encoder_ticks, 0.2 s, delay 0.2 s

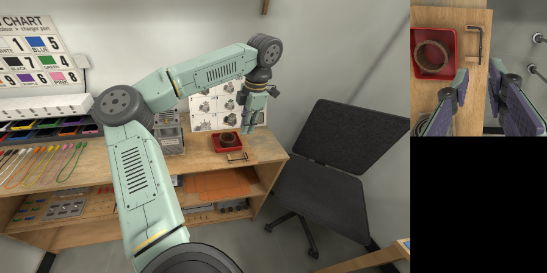R joints -22 108 74 98 69 102 9, 639 -245 201, 0 0 -100, -100 0 0, 24. Torso joints 617. Base. Head -11 42. Camera 238 -17 553, 72 -14 -67, -20 -98 0
1799,3281,2890,3167,2837,3214,2148,24,617,0,0,2048,1919,2530

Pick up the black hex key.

1796,3209,2965,3239,2915,3137,2140,24,617,0,0,2048,1919,2529
